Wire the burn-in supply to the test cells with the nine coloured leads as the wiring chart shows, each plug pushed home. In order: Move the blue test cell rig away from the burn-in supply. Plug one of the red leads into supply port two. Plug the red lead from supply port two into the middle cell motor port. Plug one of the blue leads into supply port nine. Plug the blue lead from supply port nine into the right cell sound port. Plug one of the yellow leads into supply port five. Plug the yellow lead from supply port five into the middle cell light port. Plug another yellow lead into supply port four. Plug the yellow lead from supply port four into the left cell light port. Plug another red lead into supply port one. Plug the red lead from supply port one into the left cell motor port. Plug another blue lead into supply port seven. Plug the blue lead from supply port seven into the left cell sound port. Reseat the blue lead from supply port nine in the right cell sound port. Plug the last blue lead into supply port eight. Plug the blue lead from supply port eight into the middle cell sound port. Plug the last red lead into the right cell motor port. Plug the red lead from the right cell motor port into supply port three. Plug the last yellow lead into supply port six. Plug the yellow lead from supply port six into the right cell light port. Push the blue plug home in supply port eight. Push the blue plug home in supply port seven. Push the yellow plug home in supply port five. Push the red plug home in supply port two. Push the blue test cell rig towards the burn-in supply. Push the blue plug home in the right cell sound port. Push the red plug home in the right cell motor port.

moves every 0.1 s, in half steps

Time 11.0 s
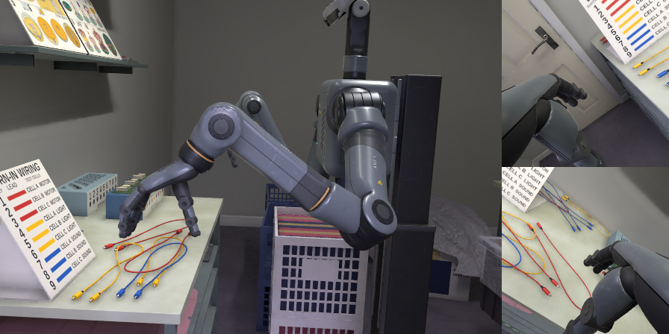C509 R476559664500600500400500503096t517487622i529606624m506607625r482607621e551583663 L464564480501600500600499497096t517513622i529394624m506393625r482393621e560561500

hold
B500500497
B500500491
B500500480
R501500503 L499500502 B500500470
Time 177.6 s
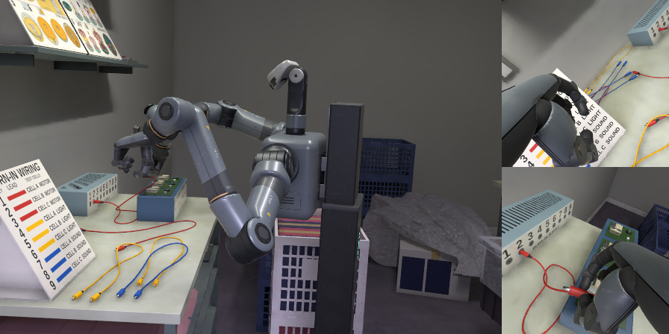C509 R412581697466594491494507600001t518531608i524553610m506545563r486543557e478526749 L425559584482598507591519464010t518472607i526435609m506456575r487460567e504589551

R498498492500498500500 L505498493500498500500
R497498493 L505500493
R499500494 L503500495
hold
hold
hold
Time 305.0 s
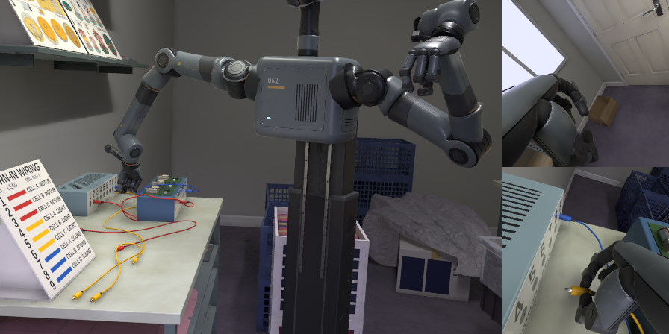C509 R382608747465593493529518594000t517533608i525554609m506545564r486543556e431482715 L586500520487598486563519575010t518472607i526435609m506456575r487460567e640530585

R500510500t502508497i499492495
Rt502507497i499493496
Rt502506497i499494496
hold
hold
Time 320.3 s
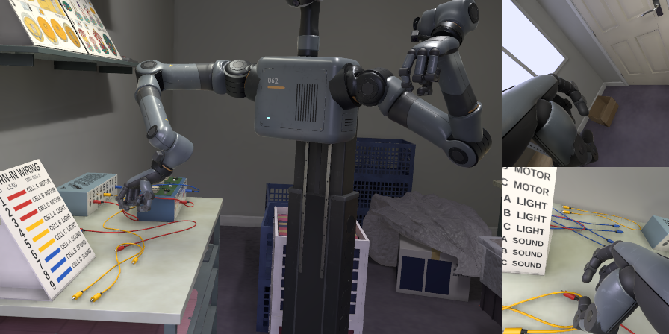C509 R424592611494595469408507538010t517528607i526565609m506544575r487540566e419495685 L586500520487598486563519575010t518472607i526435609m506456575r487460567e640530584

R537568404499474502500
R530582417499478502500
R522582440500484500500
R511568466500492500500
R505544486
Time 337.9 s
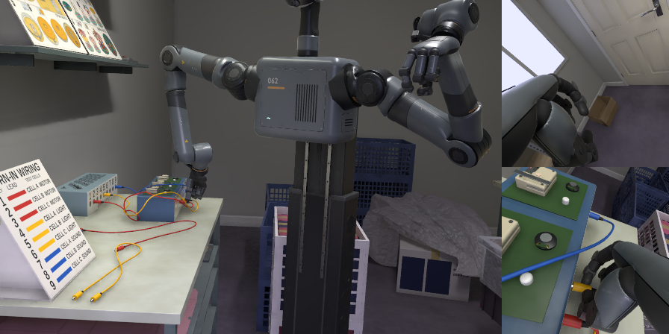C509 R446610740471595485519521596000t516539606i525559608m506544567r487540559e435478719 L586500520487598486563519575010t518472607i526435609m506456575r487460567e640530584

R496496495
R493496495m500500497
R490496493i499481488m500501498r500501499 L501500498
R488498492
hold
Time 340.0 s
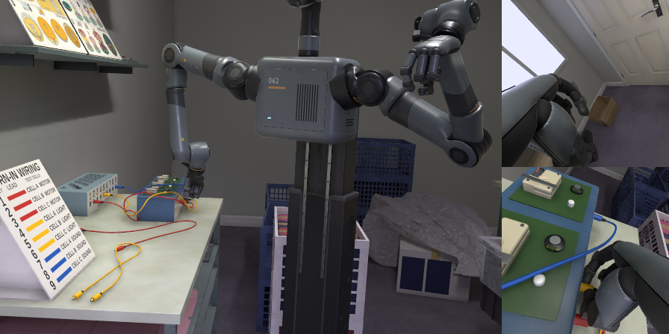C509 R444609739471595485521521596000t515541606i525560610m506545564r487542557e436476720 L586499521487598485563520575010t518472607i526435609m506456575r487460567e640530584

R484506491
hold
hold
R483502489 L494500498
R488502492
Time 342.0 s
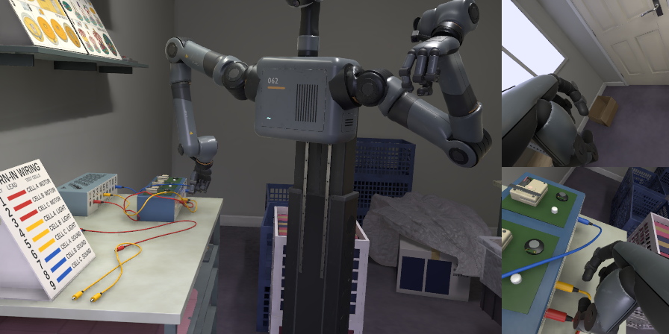C509 R452603739471594485519521596012t517527608i526567609m506543573r487540564e439471721 L586500520487598486563519575010t518472607i526435609m506456575r487460567e640530584

R540486501
R517494500
hold
R500500500
L502500501
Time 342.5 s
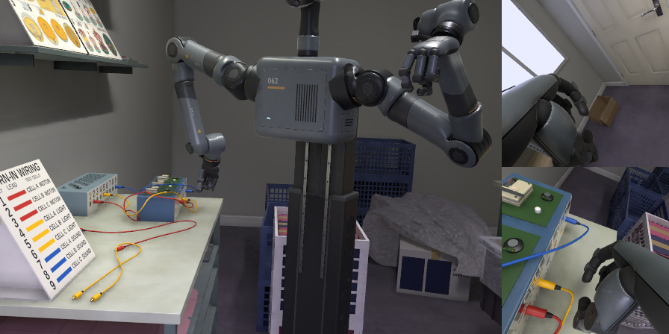C509 R457601739471594485519521596011t517528607i526565609m506544575r487540567e439470721 L586500520487598486563519575010t518472607i526435609m506456575r487460567e640530584

R496486495
R490460486
R475440466502500501500 L501500498
R458432437
R445438414503500502500e556438500 L501500498
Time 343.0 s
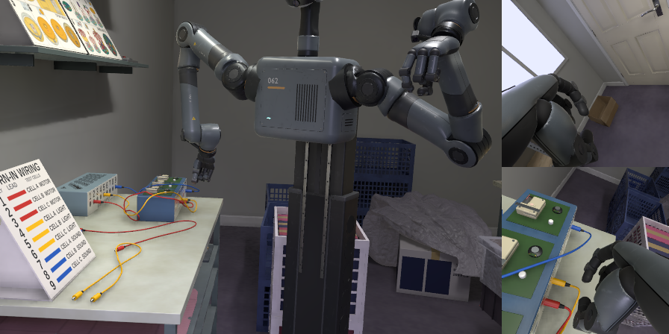C509 R452590731471594486519520596010t517528607i526565609m506544575r487540567e449456722 L586500521487598486563519575010t518472607i526435609m506456575r487460567e640530584

R438450399503500502500e535468502
R437462389503500502500e508496506
R441472384503500502500e482520505
R449480380503500502500e458542501
R457484376503500502500
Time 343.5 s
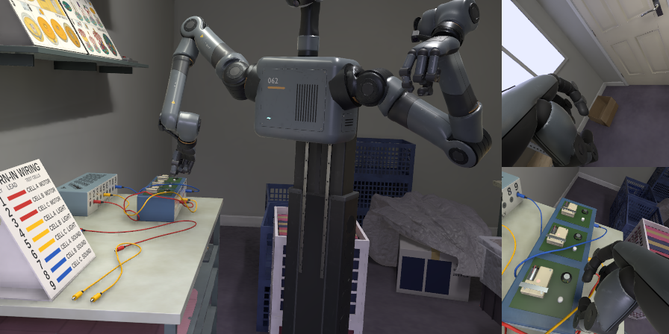C509 R437579702469595490518516597010t517528607i526565609m506544575r487540567e450457723 L586500521487598486563519575010t518472607i526435609m506456575r487460567e640530584

R464488371502500504500
R474494368502500504500
R485500366505500503500 L498500499
R497506367505500503500
R509514366504500505500 L500500500
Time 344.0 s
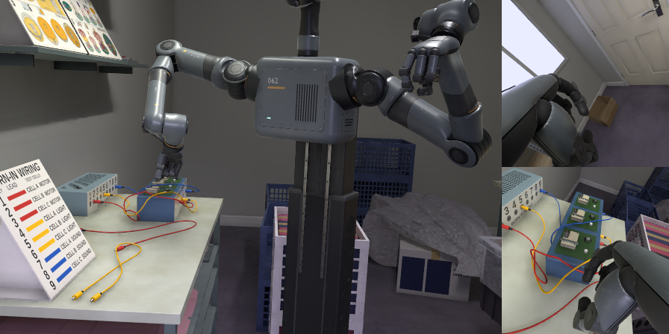C509 R431578668467594495518512598010t517528607i526565609m506544575r487540567e428479709 L586499520487598486563519575010t518472607i526435609m506456575r487460567e640530584

R521522369504500505500e443600386
R532534379505498503500
R538546391505498503500
R538554417
R525554449
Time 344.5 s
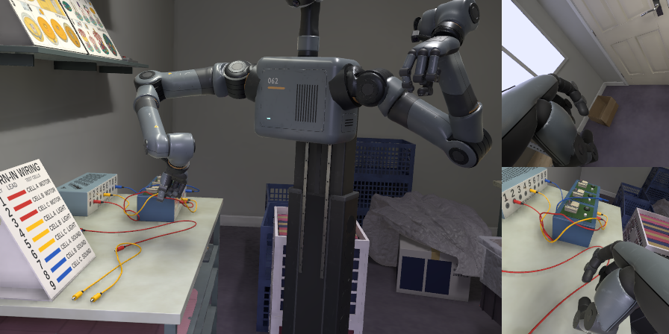C509 R439588638465594499517508598010t517528607i526565609m506544575r487540567e420505679 L586500520487598486563519575010t518472607i526435609m506456575r487460567e640530584

R513542477
hold
R502504501500500500500
L500500500
hold
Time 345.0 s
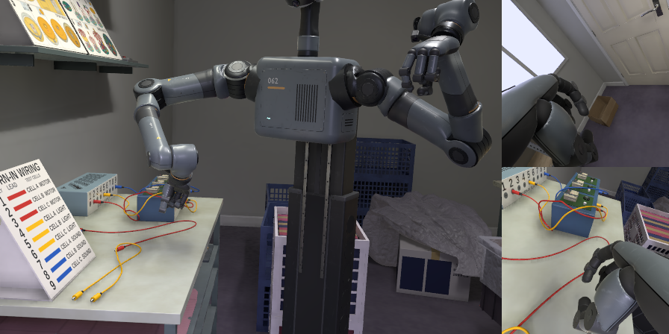C509 R441594635464593499518508598010t517528607i526565609m506544575r487540567e421510675 L586500521487598486563519575010t518472607i526435609m506456575r487460567e640530584

hold
R500498500 L500504500
Re498504503 L499510502e500510500
Re498508503 L502516501e500518500
Re497510505 L502520501e501522498
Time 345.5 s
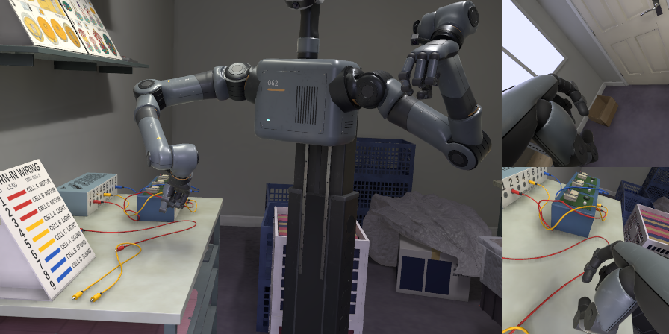C509 R441594635465594499517508598010t517528607i526565609m506544575r487540567e420510675 L586502520487598486564519575010t518472607i526435609m506456575r487460567e640532584

Re497512505 L500524500e500524500
Re498514506 L500528500e500528500
R500498500e497516508 L500532500e500532500
Re497518508 L500536500e501536498
Re497520508 L498538499e499540497
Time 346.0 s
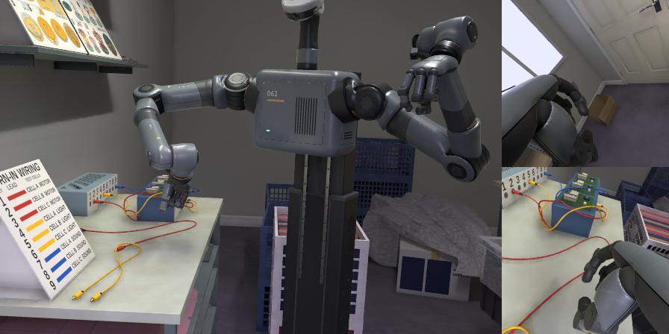C509 R441594635464593499517508598010t517528607i526565609m506544575r487540567e419514677 L586510520487598486563519575010t518472607i526435609m506456575r487460567e640541584

Re499520509 L500540500e498540499
Re499520509 L500542500e501542503
Re499520509 L500544500e501542503
Re499520509 L500542500e499542502
R500500500500500500500e500518507 L500542500e499540502
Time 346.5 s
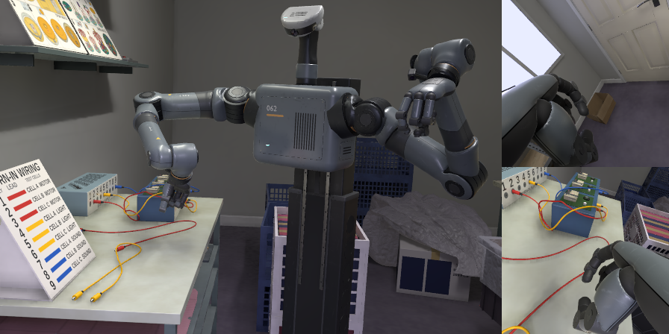C509 R441594635464593499517508598010t517528607i526565609m506544575r487540567e419520679 L586522520487598486563519575010t518472607i526435609m506456575r487460567e640552585

Re500520507 L500540500e501540503
Re500520507 L500540500e500538500
Re500520507 L500536500e501538498
Re500522507 L500532500e501534496
Re501522506 L502526501e502530494
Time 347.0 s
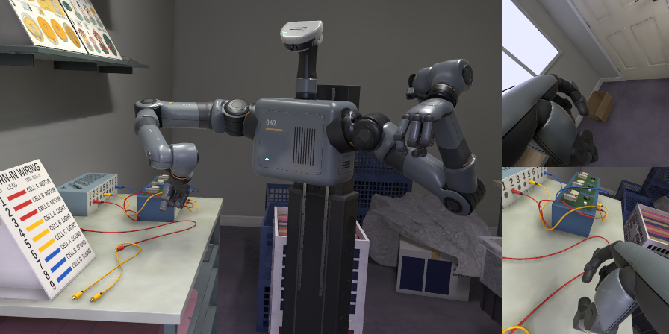C509 R441594635464593499517508598010t517528607i526565609m506544575r487540567e419526681 L586532520487598486563519575010t518472607i526435609m506456575r487460567e640563585

Re501516506 L501524503e501526496
L499520502e498520499
L500514500e499514502
L500510500e500508500
hold
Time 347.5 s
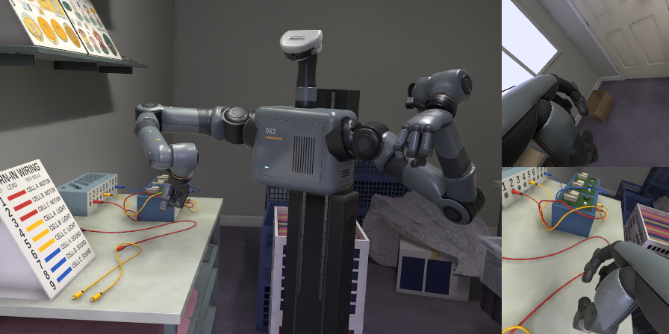C509 R441594635464593499517508598010t517528607i526565609m506544575r487540567e419528682 L586537520487598486563519575010t518472607i526435609m506456575r487460567e640568584

R500502500
hold
hold
hold
R496472488500494500500e500482493 L500500500
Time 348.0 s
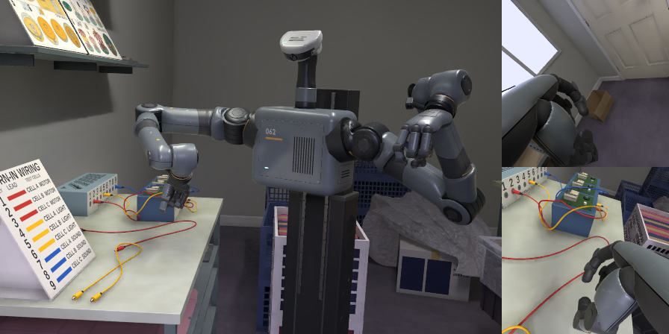C509 R441593634464593499517508598010t517528607i526565609m506544575r487540567e419529682 L586537520487598486563519575010t518472607i526435609m506456575r487460567e640568584

R491444470500488500500e500458483
R481434439500474500500e503440456
R474440407501462498500e506440434
R471454386501454498500e513444417
R470472380500452500500e520442417
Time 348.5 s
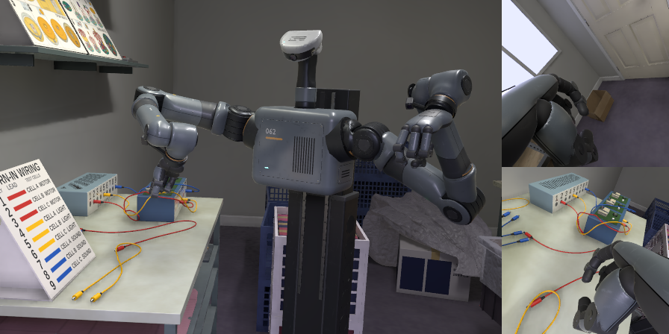C509 R435579612468594488485507599010t517528607i526565609m506544575r487540567e421515668 L586537520487598486563519575010t518472607i526435609m506456575r487460567e640568584

R470484378500450500500e530436417
R473492377500450500500e536444418
R474500375500450500500e533470423
R476510375500452500500e527498429
R479522374498452499500e525516432
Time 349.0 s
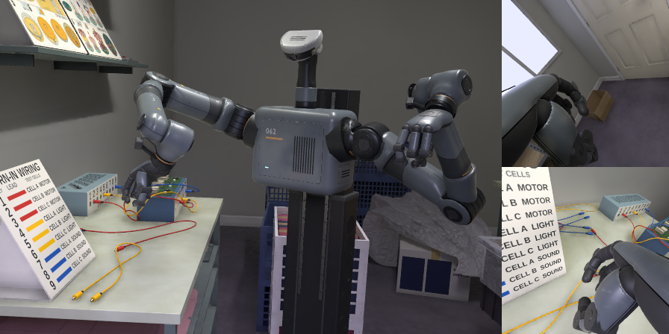C509 R428579577477595477444506582010t517528607i526565609m506544575r487540567e429504647 L586537520487598486563519575010t518472607i526435609m506456575r487460567e640568584

R483530377498452499500e526524433
R485538376497454501500e530528435
R488548380499456502500e531544434
R491564389500458500500e529558440
R493578396498462499500
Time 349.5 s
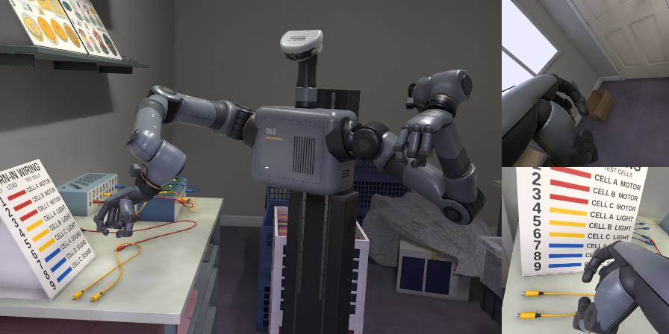C509 R425591545489595471416506553010t517528607i526565609m506544575r487540567e438514628 L586537520487598486563519575010t518472607i526435609m506456575r487460567e640568584

R492592412498468499500
R494598431497476501500
R499588456497486501500
R501566477497494501500
R500538493
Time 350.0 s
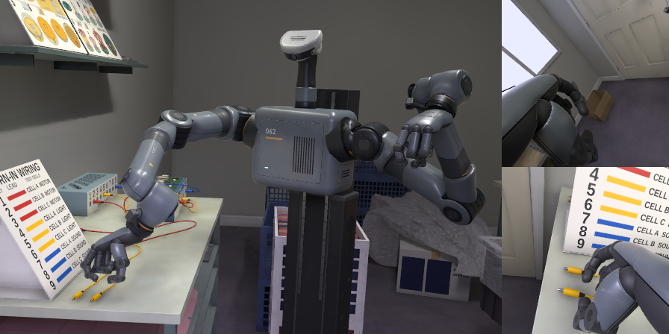C509 R424612530493595469409506540010t517528607i526565609m506544575r487540567e448531617 L586537520487598486563519575010t518472607i526435609m506456575r487460567e640568584

R500516500498498499500
hold
R501502503500500500500
R500506500
R492518494
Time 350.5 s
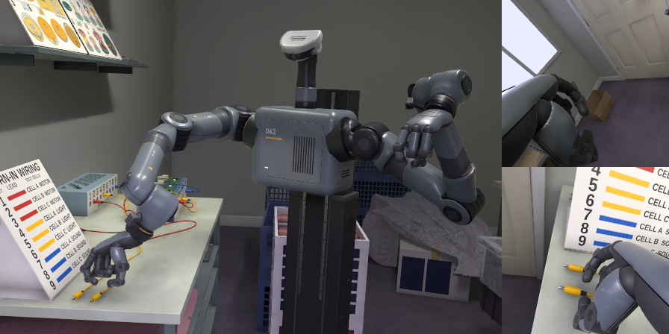C509 R424613530493595468408507539010t517528607i526565609m506544575r487540567e448532617 L586537520487598486563519575010t518472607i526435609m506456575r487460567e640568584

R485532490
R488532492500502500500
R495526497
R500514500
hold
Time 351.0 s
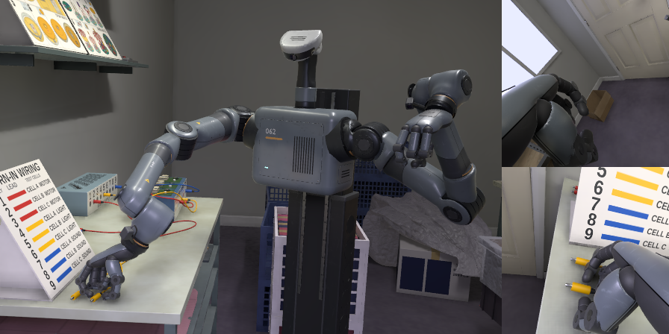C509 R422620529493595469409507540010t517528607i526565609m506544575r487540567e452538615 L586537520487598486563519575010t518472607i526435609m506456575r487460567e640568584

hold
Rt501501500i500497500
Rt500503500i499495500
hold
Rt500503500i500495500
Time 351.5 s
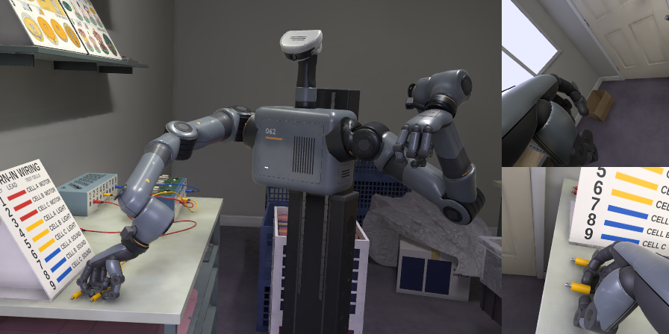C509 R422620529493595468409507540006t517530607i525561609m506544575r487540567e452538615 L586537520487598486563519575010t518472607i526435609m506456575r487460567e640568584

Ri500495500
Rt500502500i499495500
Rt500503500i500495500
Rt500503500i500499500
Rt500501500i500499499
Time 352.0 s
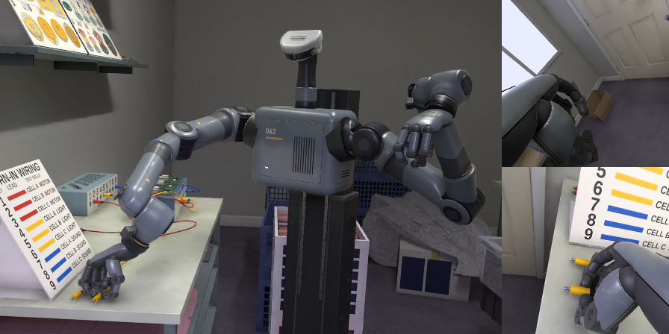C509 R422620529493595468409507540001t517532608i525556609m506544575r487540567e452538615 L586537520487598486563519575010t518472607i526435609m506456575r487460567e640568584

Rt501502498i500497497m500500497r500500497
hold
Rt501504498i500495498m500500497r500500497
Rm500500497r500500497
Rm500500497r500500497
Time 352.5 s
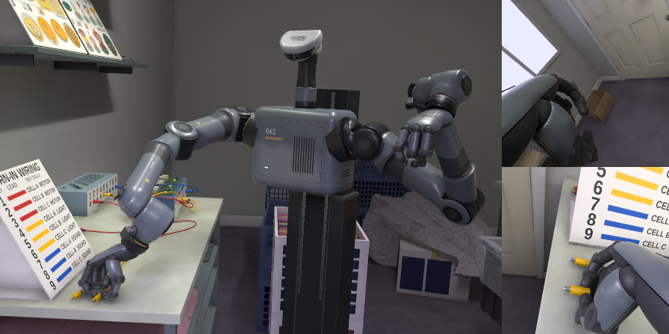C509 R422620529493595468409507540000t517533607i525555608m506544571r487540563e452538615 L586537520487598486563519575010t518472607i526435609m506456575r487460567e640568584

Ri500497499m500500497r500500497
Rt501505499i500496498m500500497r500500497
Rt501509497i499492496m500500497r500501498
Rt502513495i499489493m500500497r500501498
Rm500500497
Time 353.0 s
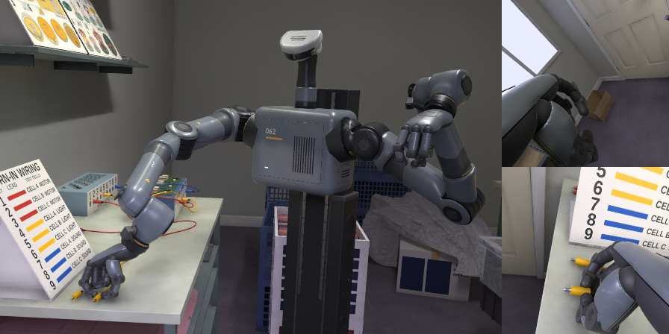C509 R422620529493595468409507540000t516534607i525554609m506544566r487541559e452538615 L586537520487598486563519575010t518472607i526435609m506456575r487460567e640568584

Rt503513495i499488493m500501498r500501498
R500490500t502509496i499491495m500501498
R500478500t502505498i500494497
R499462502r500501499
R497446508
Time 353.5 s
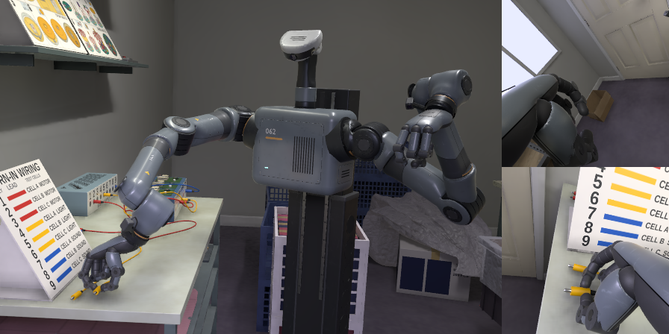C509 R421612529493595468409507540000t516534607i525554609m506545564r486543557e449532616 L586537520487598486563519575010t518472607i526435609m506456575r487460567e640568584

R494422520498504499500
R491404538498508499500t502507497i499493496
R487402561500512500500
R482410580500516500500t502508497i499492496
R480426593500520500500t502509496i499491495
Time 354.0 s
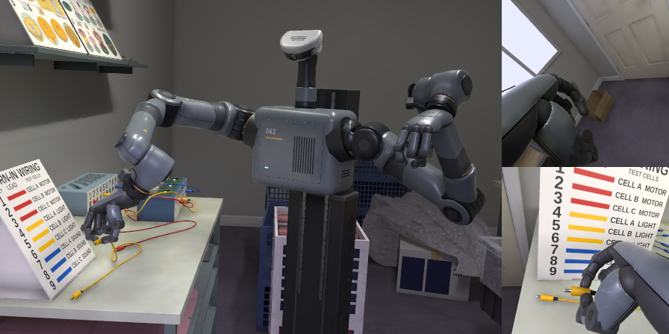C509 R418589544489594468413507549000t516534607i525554609m506545564r486543557e438517628 L586537520487598486563519575010t518472607i526435609m506456575r487460567e640568584

R478440603500522500500t503511495i499490494
R478454611500522500500t503512495i499489493
R477462615501524498500t504513494i499488492
R478470618501526498500
R475478621500526500500
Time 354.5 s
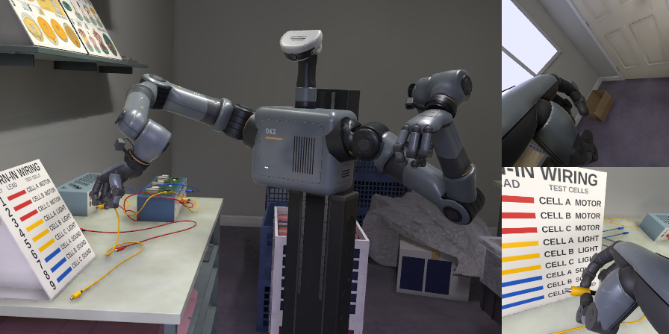C509 R412578575483594470426508567000t516534607i525554609m506545564r486543557e427506651 L586537520487598486564519575010t518472607i526435609m506456575r487460567e640568584

R475488621500524500500
R477494622502524501500
R479502623503526499500
R479510619501526498500
R478520621500526500500
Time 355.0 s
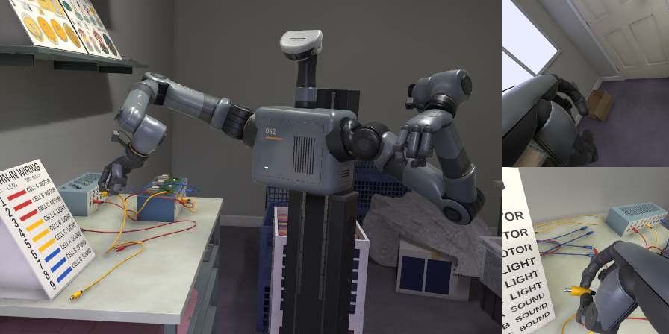C509 R406578608476593474443508582000t516534607i525554609m506545564r486543557e423504678 L586537520487598486563519575010t518472607i526435609m506456575r487460567e640568584

R479530619502524501500
R482544611502522501500
R485556596500520500500
R490558564500514500500t503511495i499489493
R496550531t503507497i499493496m500500499
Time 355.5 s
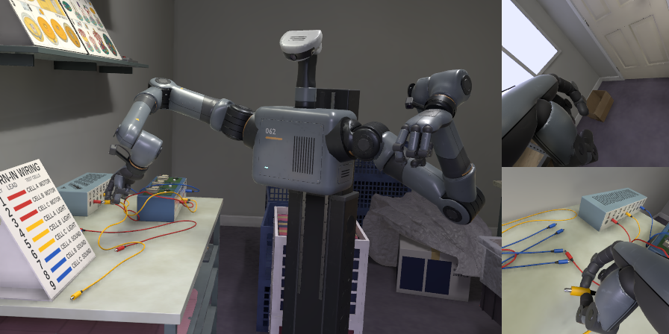C509 R402591632471593478457508590000t516534607i525554609m506545564r486543557e426508697 L586537521487598486564519575010t518472607i526435609m506456575r487460567e640568584

R498530511502502501500t503506497i500494496
hold
L502500501
R502500501
hold
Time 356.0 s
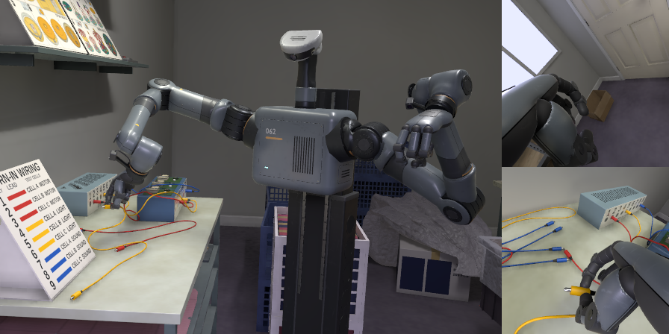C509 R402594633470593478458508590000t517533607i525554609m506545563r486543557e425509697 L586537521487598486563519575010t518472607i526435609m506456575r487460567e640568584

R500500500 L498500499
R499500497
R501500496 B500500498
R501500496 L497500501 B500500496
R501498496 L493500500500502500500 B500500494
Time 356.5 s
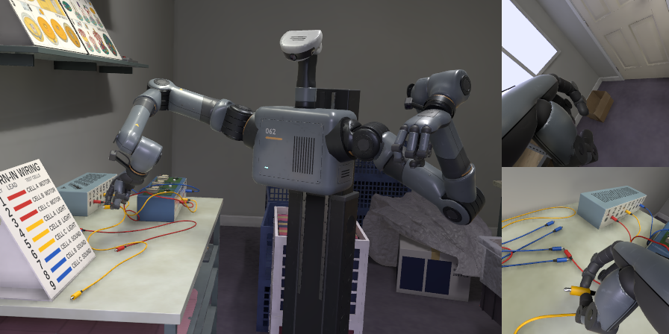C509 R402594633470593479458508591000t517533607i525554609m506545563r486543557e425509696 L585537520487598486564519574010t518472607i526435609m506456575r487460567e640568584

R502500494 L489500498 B500500491
R502500489500498500500 L489500498500502500500 B500500489
R502500487500496500500 L489500498500502500500 B500500488
R504500481500496500500e497492483 B500500487
R504500476500496500500 L496500499 B500500486
